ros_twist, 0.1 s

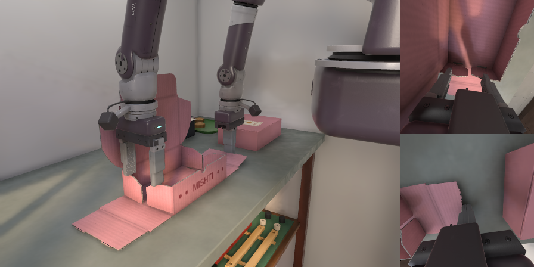R 448 -211 25, 1 0 -100, 0 -100 0, 0. L 458 141 72, 2 0 -100, -100 3 -2, 70. Base. Camera 43 534 318, 54 -79 -28, -83 -56 -1

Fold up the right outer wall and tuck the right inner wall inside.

right_twist: {linear: {x: -0.005, y: 0.053, z: 0.089}, angular: {x: 0.00, y: 0.00, z: 0.00}}
right_gripper: {position: 0.005}
left_twist: {linear: {x: 0.000, y: 0.000, z: 0.000}, angular: {x: 0.00, y: 0.00, z: 0.00}}
left_gripper: {position: 0.072}
cmd_vel: {linear: {x: 0.000, y: 0.000}, angular: {z: 0.00}}
